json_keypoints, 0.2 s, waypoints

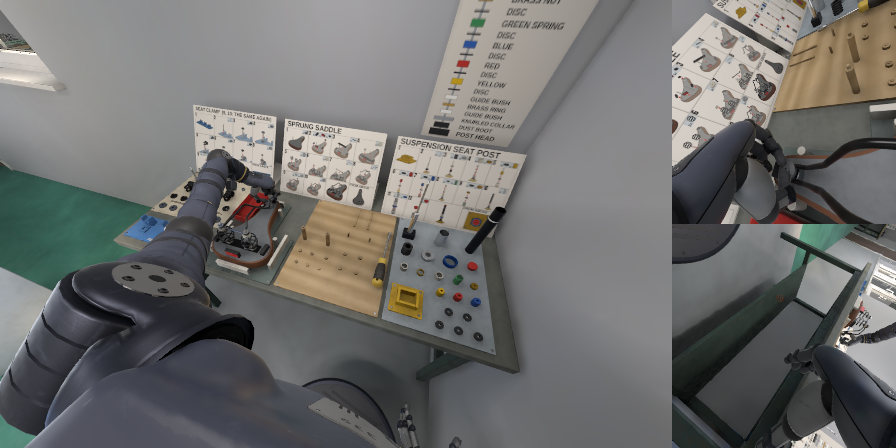R 229 -164 702, 95 -2 -30, -5 98 -22, 96, tips 15 -12 123, 21 106 124, 4 106 125, -13 107 122, -28 104 102. L 520 591 861, 1 0 -100, -79 62 0, 1, tips 17 -34 106, 18 -57 108, 7 -44 66, -9 -40 59, -22 -40 54. Head 32 49. Camera 117 41 1450, 56 35 -75, 52 -85 0
{"right": {"points": [114.8, -161.2, 737.9, 232.0, -220.2, 714.8, 226.6, -107.1, 689.7], "thumb": [15.0, -12.1, 123.1], "index": [21.1, 105.7, 124.2], "middle": [4.0, 106.3, 125.3], "ring": [-12.5, 106.7, 121.6], "little": [-28.1, 104.4, 102.2]}, "left": {"points": [519.1, 590.4, 980.7, 511.5, 597.2, 860.7, 528.2, 584.2, 860.8], "thumb": [16.7, -34.2, 105.9], "index": [18.4, -56.9, 107.9], "middle": [6.9, -43.9, 65.7], "ring": [-9.4, -40.1, 59.0], "little": [-21.6, -40.0, 53.6]}, "head": [0.551, 0.849]}

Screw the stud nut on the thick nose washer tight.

{"right": {"points": [114.7, -162.0, 737.4, 232.5, -220.1, 714.9, 226.4, -107.1, 689.5], "thumb": [14.9, -12.0, 123.1], "ring": [-12.6, 106.7, 121.6]}, "left": {"points": [520.5, 590.5, 980.8, 509.1, 593.8, 860.8, 532.0, 587.7, 860.8], "thumb": [16.6, -33.2, 105.9], "index": [17.6, -59.8, 108.1], "middle": [6.9, -43.9, 66.4], "ring": [-9.5, -40.2, 59.3], "little": [-21.0, -39.9, 53.3]}, "head": [0.556, 0.852]}
